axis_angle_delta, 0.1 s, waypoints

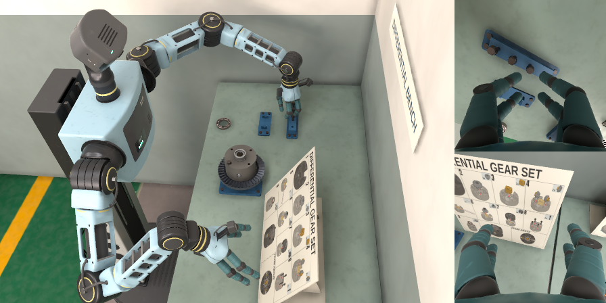R 469 -339 260, 69 19 -70, 27 -96 0, 112, tips 18 -66 131, 19 65 131, -19 65 132, -19 -66 131. L 544 364 86, -1 -1 -100, 47 -88 0, 26, tips 19 21 131, 19 -21 131, -19 -21 131, -19 21 131. Base. Camera 576 -836 1223, -16 64 -75, 99 14 -8

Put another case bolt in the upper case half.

right position: 0.0 -0.1 0.0; gripper: 11.1; thumb: 0.0 0.0 0.0; index: 0.0 0.0 0.0; middle: 0.0 -0.1 0.0; ring: 0.0 0.1 0.0
left position: 0.2 0.2 -0.2; rotation: 0.35 -0.84 0.41 0.7; index: 0.0 0.0 0.0; middle: 0.0 0.0 0.0; ring: 0.0 0.0 0.0
base: 0.0 0.0 0.0
